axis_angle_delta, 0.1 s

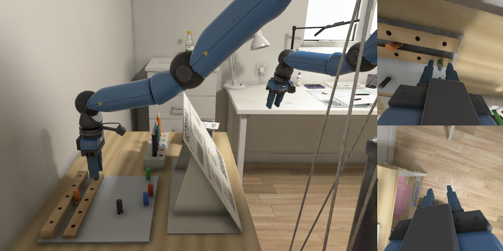R 657 81 937, 30 9 -95, 43 -90 5, 34. L 201 750 851, 0 0 -100, 100 2 0, 34. Base. Camera -696 461 1345, 94 0 -35, 0 -100 1

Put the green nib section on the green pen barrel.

right position: 0.0 0.0 0.0
left position: 0.0 0.0 -1.2; rotation: 0.91 0.42 0.00 0.5; gripper: 0.0
base: 0.0 0.0 0.0
